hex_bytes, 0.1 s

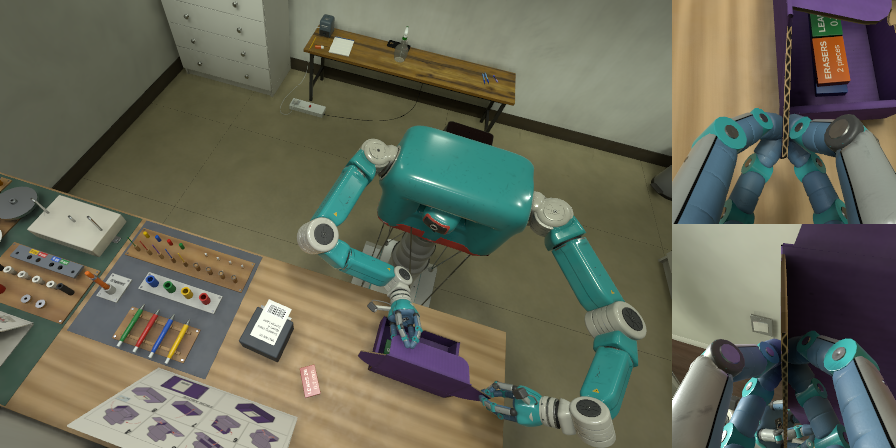R 256 875 184, -3 -32 -95, 64 72 -27, 1, tips 0 -6 122, 8 0 122, 0 8 122, -7 0 122. L 441 899 70, -65 71 26, -20 -49 85, 1, tips 0 7 122, 7 0 123, 0 -8 122, -7 0 122. Base. Camera 1077, 7 85 52, 100 -8 0

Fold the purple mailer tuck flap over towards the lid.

7E67E28097688A2830FFF800800800800800800800800800800800800800800800800800800FFF800800800800800800800800800800800800800800800
